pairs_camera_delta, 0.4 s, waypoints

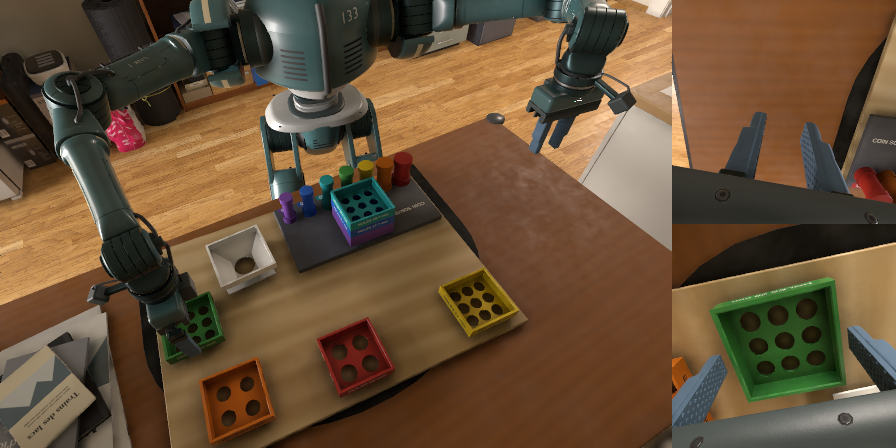R -269 174 687, 5 63 77, -42 -68 59, 110. L 400 -154 728, 6 64 77, -95 27 -15, 33. Base. Camera 683, -5 -63 -77

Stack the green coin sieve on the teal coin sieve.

R: position x=+1 y=+14 z=+17 rotation rx=+0.0 ry=+0.1 rz=+0.2 | L: position x=+0 y=+0 z=+0 | base forward=+0 left=+0 turn_left=+0.0
